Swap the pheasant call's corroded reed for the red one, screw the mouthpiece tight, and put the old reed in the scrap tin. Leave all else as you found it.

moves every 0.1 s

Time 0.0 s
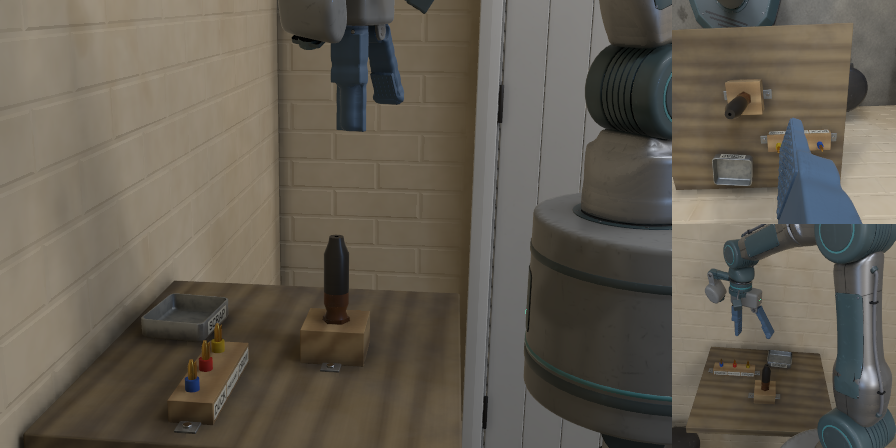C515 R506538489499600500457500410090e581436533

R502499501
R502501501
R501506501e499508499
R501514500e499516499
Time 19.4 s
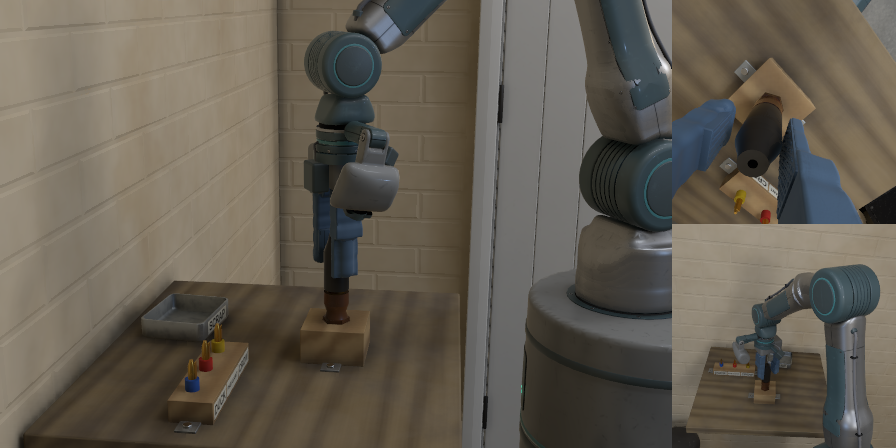C515 R502586509500600500530500405041e575468537

R491499500500564500500
R491499502500564500500
R492499505501564501500
R494499507501564501500
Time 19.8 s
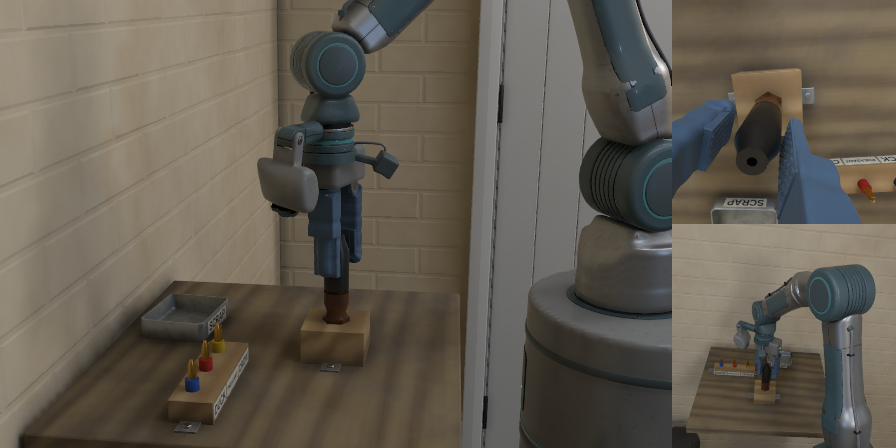C515 R498586510500600500445500416041e572469536

R495498508500564501500
R496498509500564500500
R499498510500564500500
R501499511501564500500
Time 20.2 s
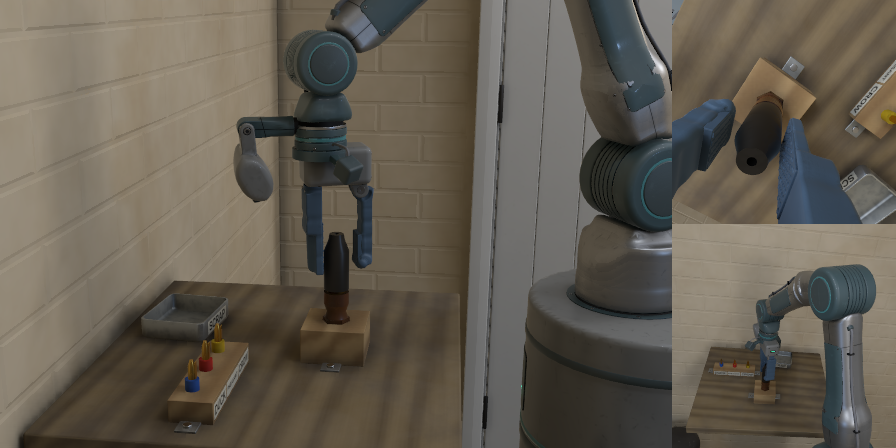C515 R496586513500600500402500479041e571469537

R504499511501564500500
R505499510501564500500
R507499507501559500500
R508498504501550500500
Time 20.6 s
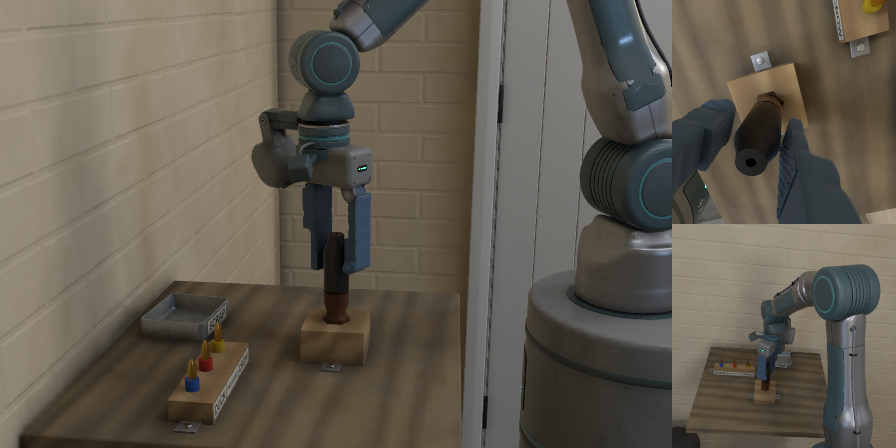C515 R497586516500600500422500562041e573469539

R507498502500534500500
R504498501500516500500
hold
hold
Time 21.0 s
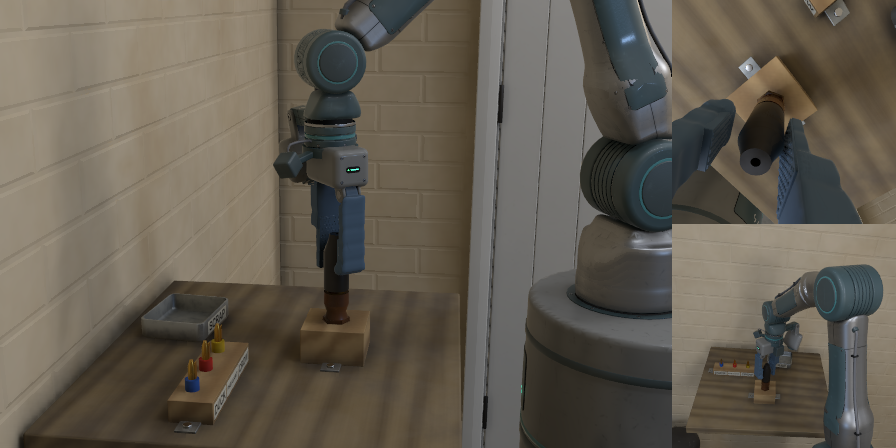C515 R499586517500600500453500588041e574468539

R501499500500500501460
hold
R502499500500500500500
hold
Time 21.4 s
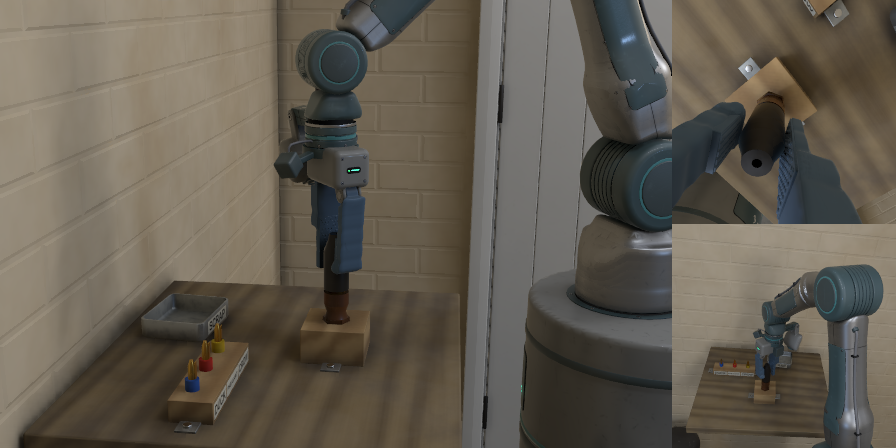C515 R499586517500600500453500588031e574468539

hold
hold
R501499500500497500500
R500499499500485500500
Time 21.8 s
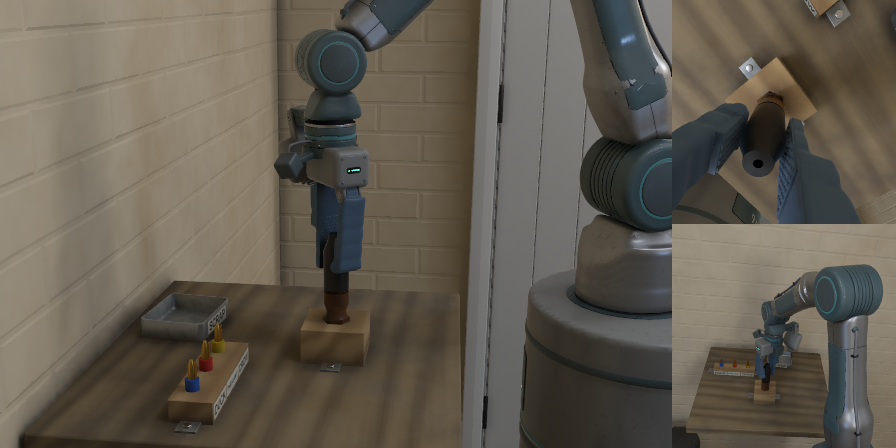C515 R499586517500600500450500587030e574468539

R499499498500470500500
R498499496499454500500
R497499494499443500500
R498499493499437500500
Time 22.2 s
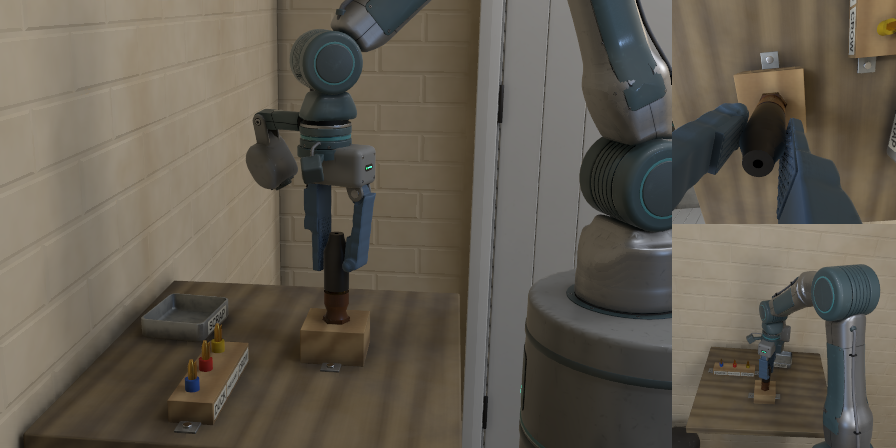C515 R497586515500600500407500537030e573469538

R500499492499436500500
R502499492499436500500
R504499492499436499500
R506499493499436499500
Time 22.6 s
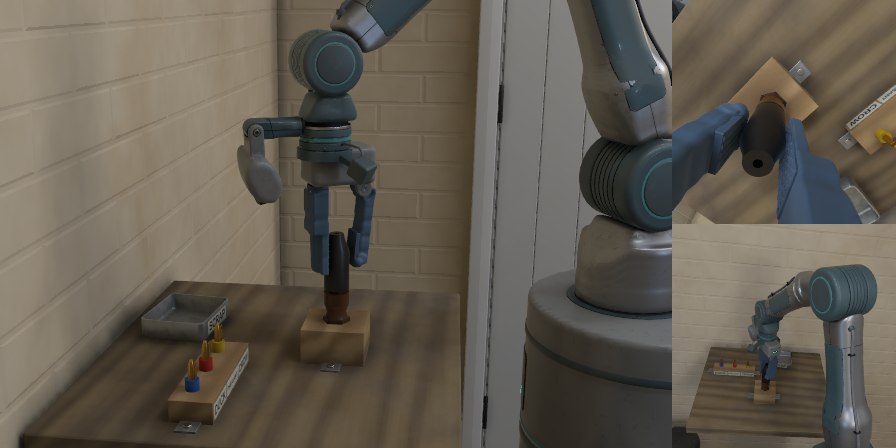C515 R497586512499600500408499461030e573469537

R507499494499436499500
R509499496500436499500
R510499497500436499500
R510499499500436499500
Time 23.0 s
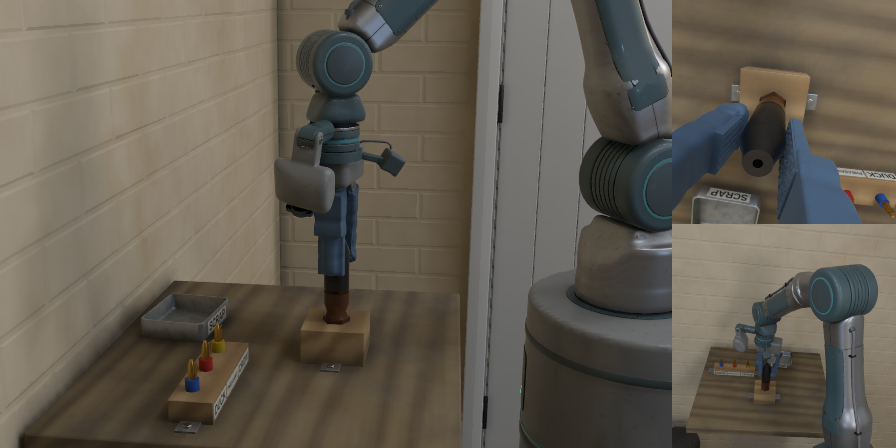C515 R500586510499600500483500402030e574468537

R510499501499436499500
R510499503499436499500
R510499504500436499500
R508499506500436499500
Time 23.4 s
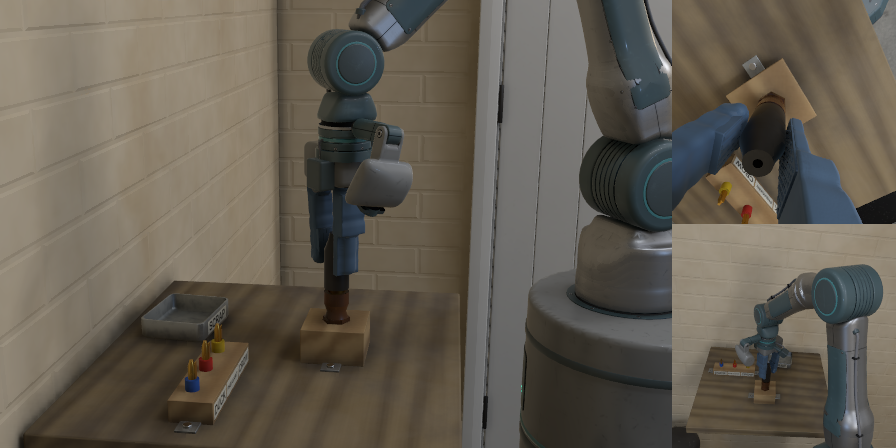C515 R503586511499600500566500424030e577467538

R507499507500436499500
R505499508500436499500
R504499509501436500500
R502499509501436500500
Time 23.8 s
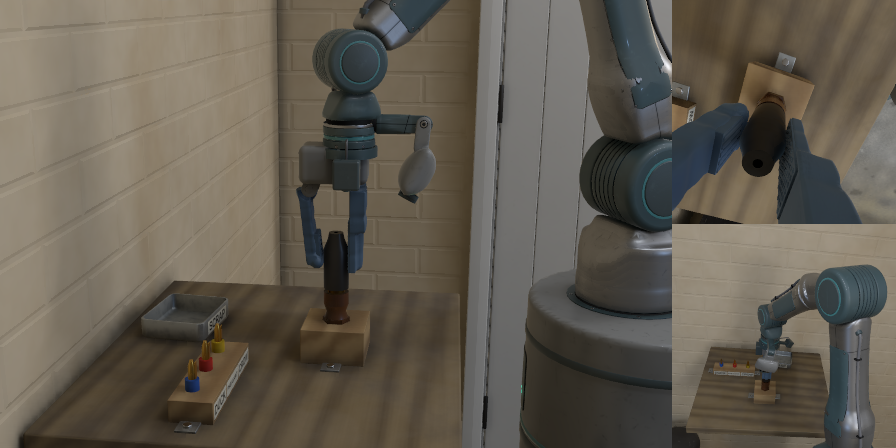C515 R505586514499600499600501503030e578467539

R500499509500436500500
R498499508500436500500
R496499507501436500500
R495499506501436500500
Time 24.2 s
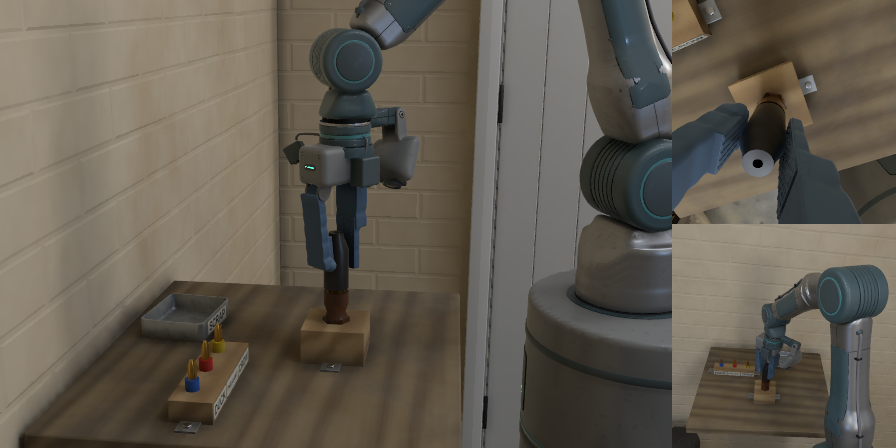C515 R503586516500600500561500579030e578467540

R494499505500437500500
R495499503500445500500
R496499502500457501500
R498499501500475501500
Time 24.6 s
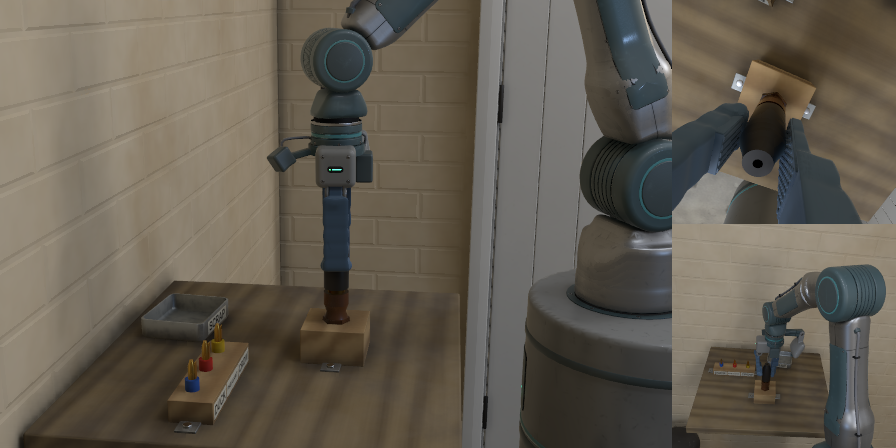C515 R501586517500600500495500600030e576467540

hold
hold
hold
R501499500501500500510
hold
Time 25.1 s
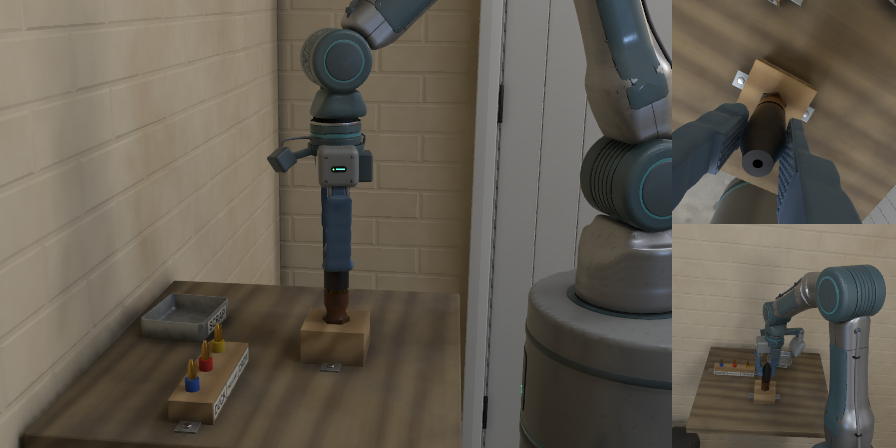C515 R501586517500600499492501600030e576468539

hold
R502499501
hold
hold
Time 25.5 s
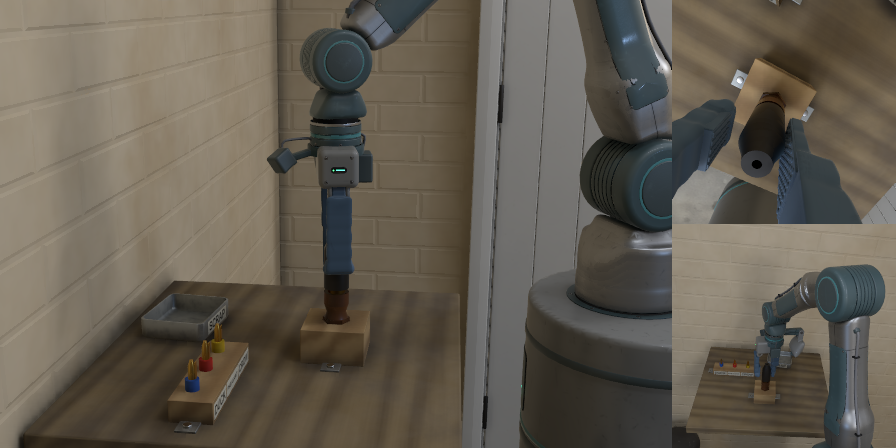C515 R501586517500600500492500600040e576468539

R502498501500508500500
R504498502500522500500
R507499502500539500500
R510499500500552500500
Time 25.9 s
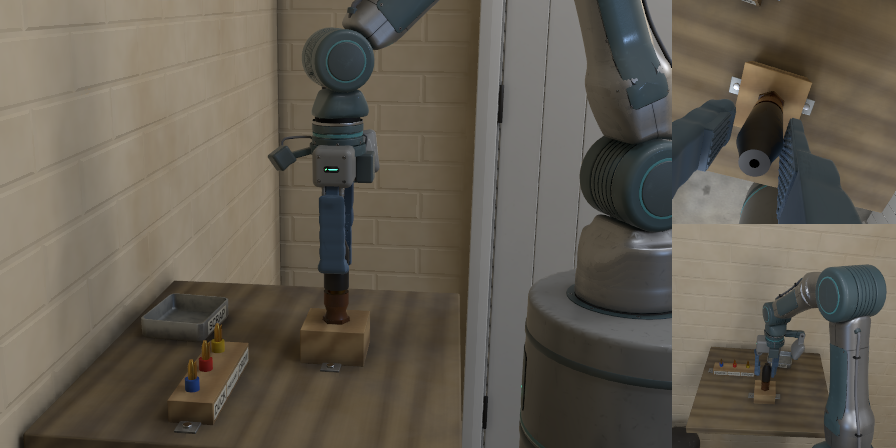C515 R502586518500600500520500598041e576467540

R510499497500560500500
R510499494500563500500
R508499493501564500500
R506498491501564500500
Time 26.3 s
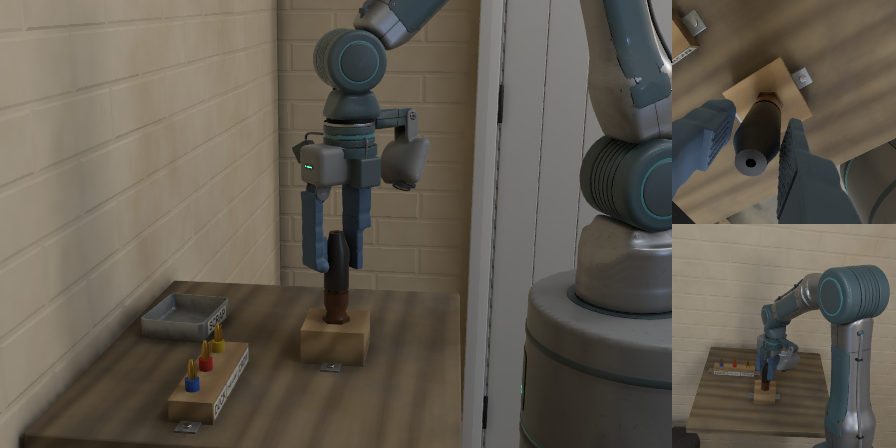C515 R505586516500600500587500550041e579467540

R503498492500558500500
R499499493500549500500
R498499496500534500500
hold
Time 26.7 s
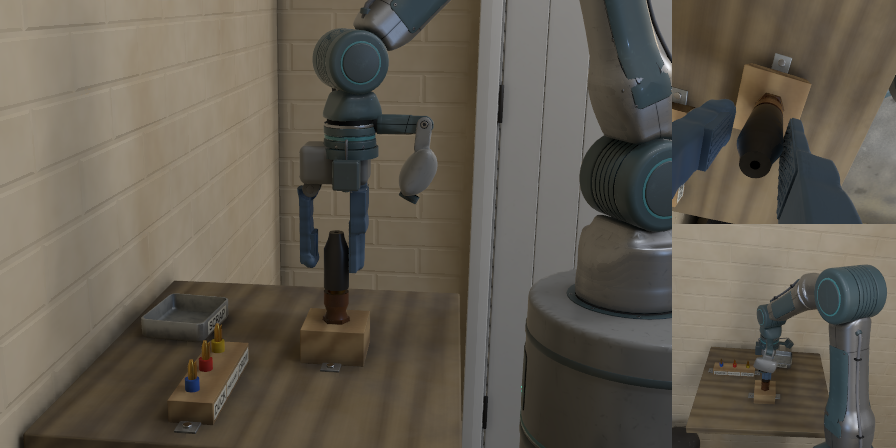C515 R505586513500600500599500484041e578467538

R501499500499504500500
R502499500
R502499500500500500500
hold
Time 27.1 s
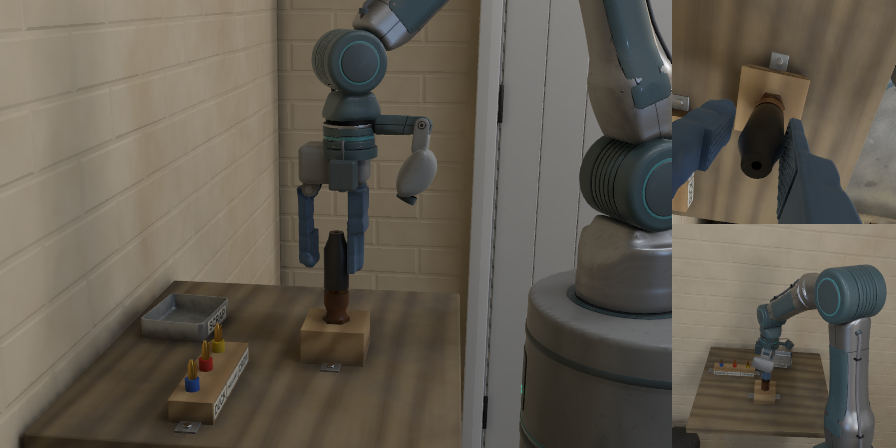C515 R505586513500600500598500480040e578467539

hold
R501499501500500500460
hold
hold
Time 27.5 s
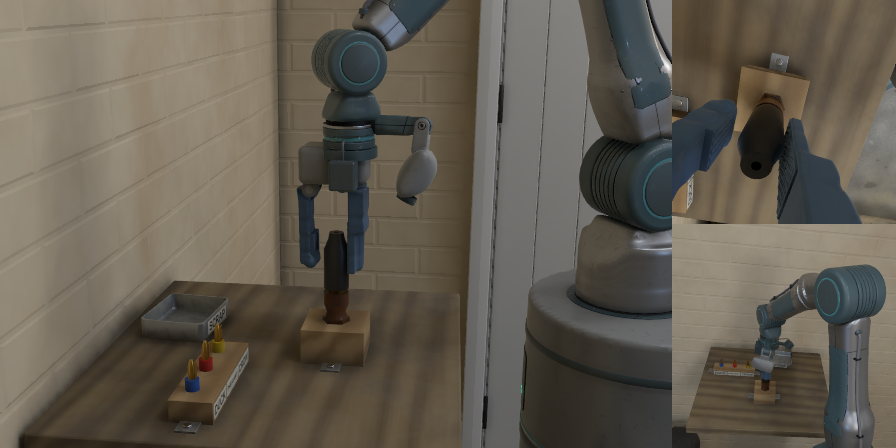C515 R505586513500600500598500480040e578467538

R501498500
hold
hold
R502499501500497501500
R501499502499485501500
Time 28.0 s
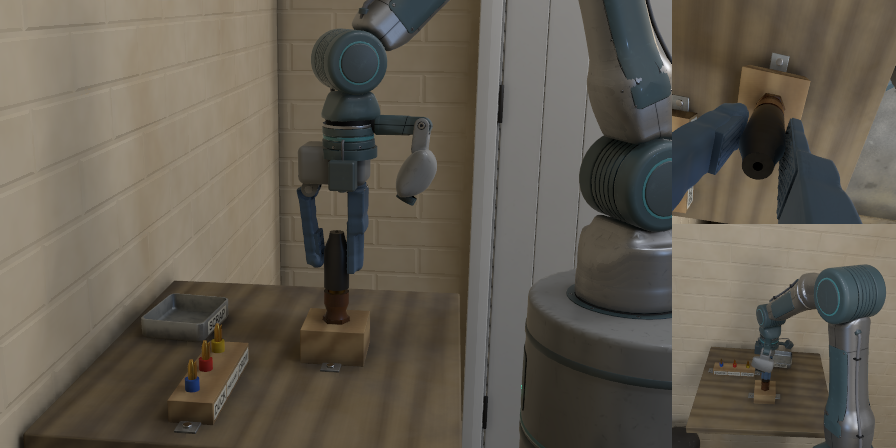C515 R505586513500600500598500481030e578467538

R501498504499470500500
R500498506500454500500
R499498507500444500500
R498498508499438500500
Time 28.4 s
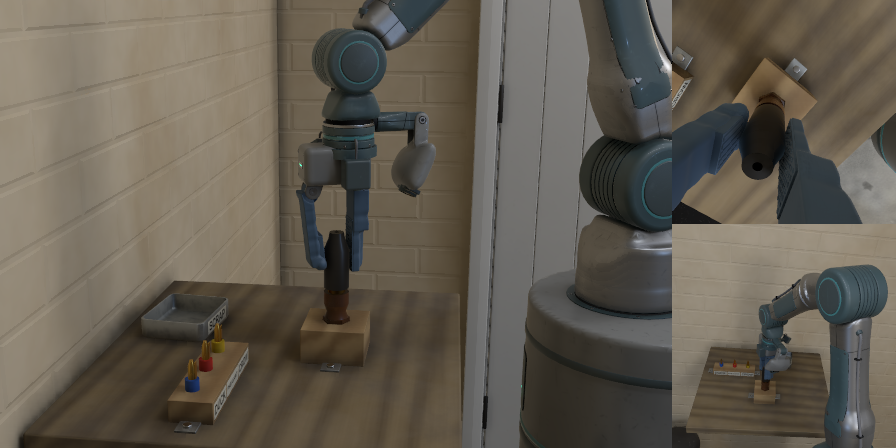C515 R504586515500600500593500537030e578467539

R496498507499437500500
R495498506500436500500
R495498504500438501500
R495497502500446501500
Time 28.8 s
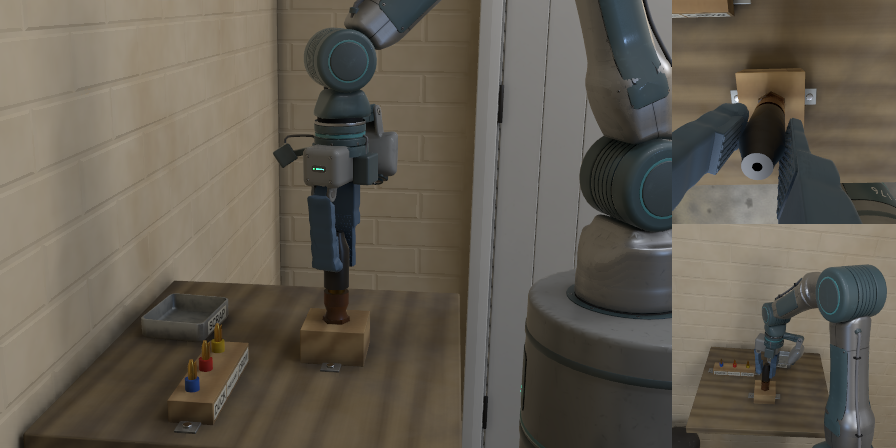C515 R502586517500600500532500595030e576467540

R496495502500458501500
R498487501500475500500
R500481501
R502484500
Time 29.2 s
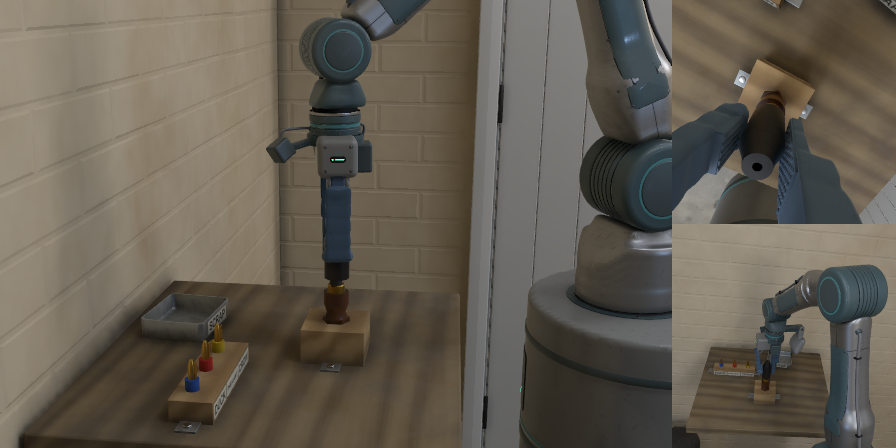C515 R501583517500600500492500600030e578467540

hold
hold
hold
R501498501
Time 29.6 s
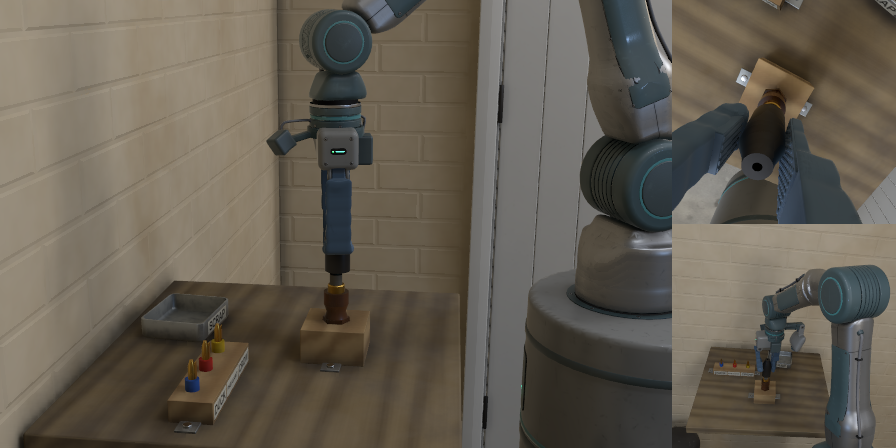C515 R501580517500600500492500600030e578467540

hold
hold
hold
R501498501
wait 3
R502490500
R502481499500503500500
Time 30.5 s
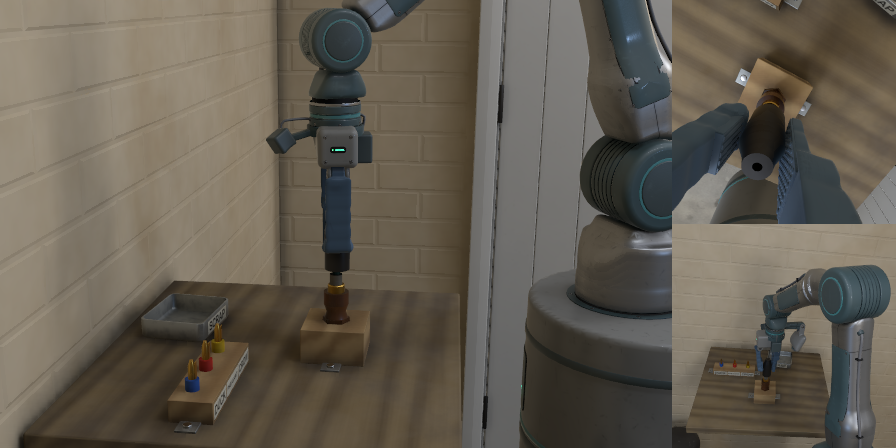C515 R501579518500600500493500600030e579466540

R502478490500519500500
R501484479500537500500
R500495469500552500500
R501505466500559500500
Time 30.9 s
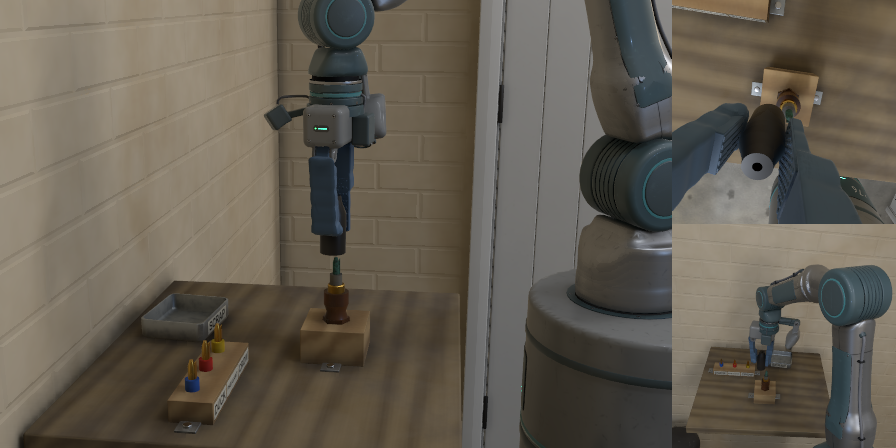C515 R501573510500600500535500594030e580466539

R502510465500563500500
R502510465500563500500
R501510465500563500500
R501511465500563501500
